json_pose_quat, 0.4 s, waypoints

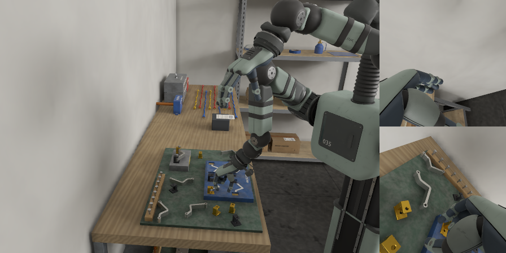R 398 -242 949, -1 2 -100, 78 -62 -2, 18, tips 13 18 105, 13 60 105, 6 37 62, -8 34 56. L 568 60 1414, 0 0 -100, -100 0 0, 81, tips 13 10 103, 18 -89 104, 3 -89 105, -11 -90 102. Base. Camera 951 604 1613, -40 -84 -38, -90 43 2
{"right": {"position": [0.398, -0.242, 0.949], "rotation": [0.010, -0.901, -0.434, -0.001], "gripper": 0.018, "thumb": [0.013, 0.018, 0.105], "index": [0.013, 0.060, 0.105], "middle": [0.006, 0.037, 0.062], "ring": [-0.008, 0.034, 0.056]}, "left": {"position": [0.568, 0.060, 1.414], "rotation": [0.000, 0.707, -0.707, -0.002], "gripper": 0.081, "thumb": [0.013, 0.010, 0.103], "index": [0.018, -0.089, 0.104], "middle": [0.003, -0.089, 0.105], "ring": [-0.011, -0.090, 0.102]}, "base": [0.000, 0.000, 0.000]}

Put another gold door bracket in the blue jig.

{"right": {"position": [0.388, -0.191, 0.925], "rotation": [0.001, -0.921, -0.390, 0.001], "thumb": [0.013, 0.018, 0.104], "middle": [0.005, 0.036, 0.062]}, "left": {"position": [0.567, 0.060, 1.415], "rotation": [0.000, 0.707, -0.707, -0.001]}}
